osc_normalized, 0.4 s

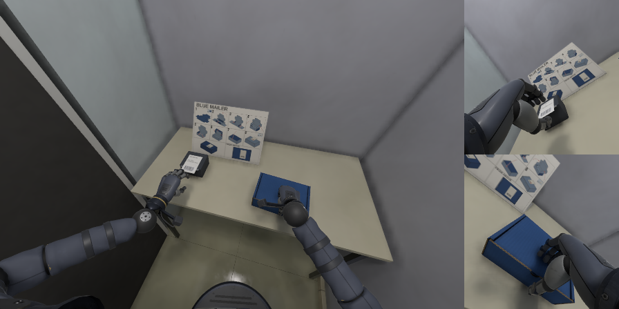R 489 -187 83, 17 -3 -99, 96 -20 17, 56, tips 11 -5 124, 22 70 125, 1 64 124, -13 63 121, -28 79 109. L 523 228 143, 65 -18 -74, -72 16 -68, 35, tips 15 -21 124, 21 -70 125, 4 -71 125, -12 -72 121, -28 -74 109. Base. Camera 128 6 747, 69 4 -73, 5 -100 0

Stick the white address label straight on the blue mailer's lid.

[0.000, 0.000, 0.000, 0.000, 0.000, 0.000, -0.23, 0.000, 0.000, 0.000, -0.014, -0.047, 0.007, 0.050, 0.014, 0.018, 0.000, 0.000, 0.000, 0.000, 0.000, 0.000, 0.262, 0.236, -0.228, -0.190, -0.225, 0.187, 0.33, -0.006, 0.014, 0.003, 0.000, -0.024, 0.003, 0.000, -0.005, 0.009, 0.000, 0.000, 0.000, 0.000, 0.000, 0.000, 0.000, 0.000, 0.000]
